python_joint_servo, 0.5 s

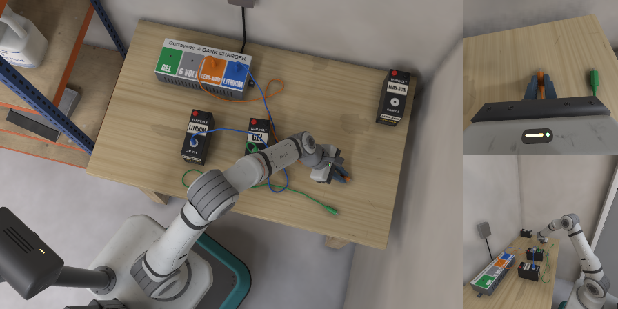R joints 13 33 101 -64 41 -71, 633 -269 20, 20 -65 -73, -96 -29 0, 13. Torso joints 369. Base. Camera 188 -281 1538, 19 21 -96, 61 -79 -6
arm.servo_j([0.230, 0.576, 1.763, -1.112, 0.715, -1.246])
arm.gripper.move(0.013)
torso.move(0.369)
base.move(0.000, 0.000, 0.000)

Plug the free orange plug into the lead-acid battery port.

arm.servo_j([0.238, 0.521, 1.660, -0.986, 0.670, -0.975])
arm.gripper.move(0.000)
